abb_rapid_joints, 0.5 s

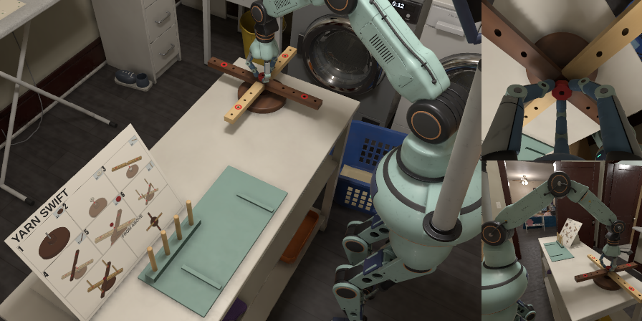R joints 29 46 79 4 50 147, 514 -286 100, 0 0 -100, -100 -2 0, 27, tips 0 -21 146, 18 11 146, -21 11 146. Torso joints 295. Base. Camera 160 992 1182, 21 -62 -76, -95 -32 0
MoveAbsJ [28.5,45.7,78.9,4.4,49.6,147.4], vmax, fine, tool0;
g_MoveTo 27.3;
Set_thumb [0.0,-20.8,145.9];
Set_index [18.0,10.6,145.6];
Set_middle [-20.5,10.9,145.7];
Set_torso [295.1];
Set_base [0.0,0.0,0.0];

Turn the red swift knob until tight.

MoveAbsJ [28.5,45.8,78.8,4.1,49.7,168.4], vmax, fine, tool0;
g_MoveTo 12.4;
Set_thumb [0.0,-6.6,139.8];
Set_index [1.1,1.3,136.6];
Set_middle [-2.6,2.1,136.6];
